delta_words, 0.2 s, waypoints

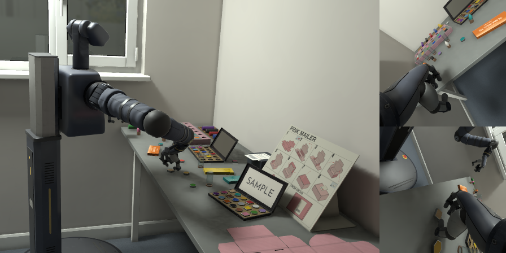R -40 645 1779, 18 95 25, -75 -3 66, 19, tips 17 23 106, 17 71 107, 6 43 74, -10 40 66, -22 39 59. L -362 579 2271, 2 100 4, -97 3 -25, 22, tips 16 -21 106, 17 -72 108, 6 -43 74, -9 -40 66, -21 -39 59. Base. Camera 659, 2 24 97, 100 -6 0

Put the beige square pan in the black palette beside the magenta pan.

R down 3 close 1t501503500i500498500m500500500r500500500l500500499 L right 0t500500500i500500500m500500500r500500500l499500499 B500500500
